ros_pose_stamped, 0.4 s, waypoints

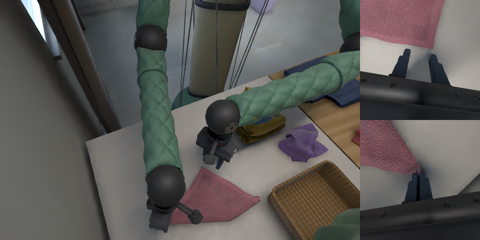R 946 -159 53, 18 -3 -98, 97 -16 18, 2. L 766 -26 83, 16 3 -99, -49 -87 -10, 37. Base. Camera 1041 -117 716, -56 -4 -83, -10 99 2
right_pose: {position: {x: 0.9462, y: -0.1586, z: 0.0527}, orientation: {x: 0.760, y: 0.643, z: 0.058, w: 0.069}}
right_gripper: {position: 0.0025}
left_pose: {position: {x: 0.7660, y: -0.0259, z: 0.0828}, orientation: {x: -0.963, y: 0.257, z: -0.075, w: 0.033}}
left_gripper: {position: 0.0375}
base: {forward: 0.0000, left: 0.0000, turn_left: 0.000}

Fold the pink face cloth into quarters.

right_pose: {position: {x: 0.9463, y: -0.1591, z: 0.0525}, orientation: {x: 0.760, y: 0.644, z: 0.057, w: 0.069}}
right_gripper: {position: 0.0000}
left_pose: {position: {x: 0.7775, y: -0.0470, z: 0.0427}, orientation: {x: -0.972, y: 0.229, z: -0.053, w: 0.024}}
